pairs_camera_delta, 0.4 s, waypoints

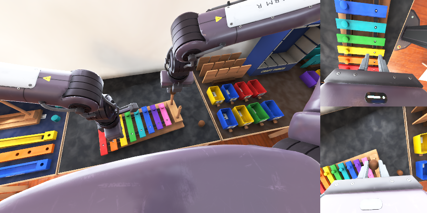R 57 -74 546, -1 26 96, 100 -5 3, 28. L -166 106 523, 0 50 87, 33 82 -47, 26. Base. Camera 1369, 0 -49 -87

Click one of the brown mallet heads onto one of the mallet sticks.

R: position x=+0 y=+9 z=+15 rotation rx=-0.1 ry=+0.0 rz=+0.0 grip=-28 | L: position x=+0 y=+0 z=+0 rotation rx=+0.4 ry=+0.7 rz=-0.4 | base forward=+0 left=+1 turn_left=+0.0
